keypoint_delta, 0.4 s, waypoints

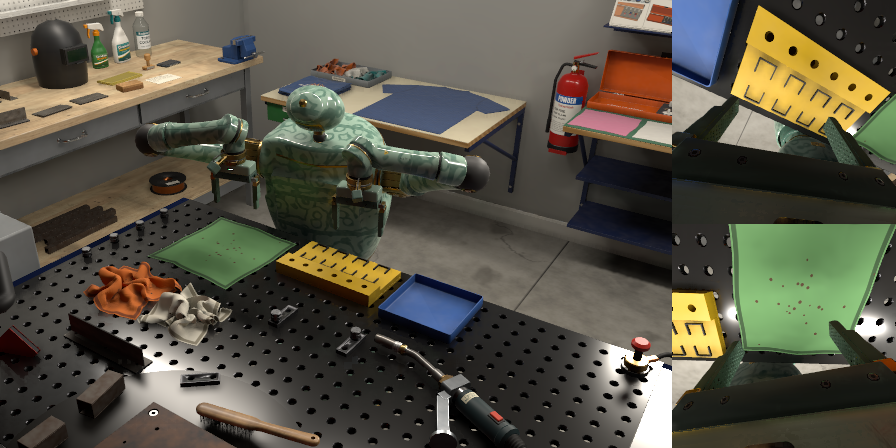R -270 863 1768, 0 100 0, -95 0 32, 110. L 67 867 1622, 0 100 0, -95 0 32, 110. Base. Camera 1026, 0 47 88, 100 -1 0

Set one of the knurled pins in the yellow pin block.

R495501504460500510539500491 L500501495538500487462500512 B500500500
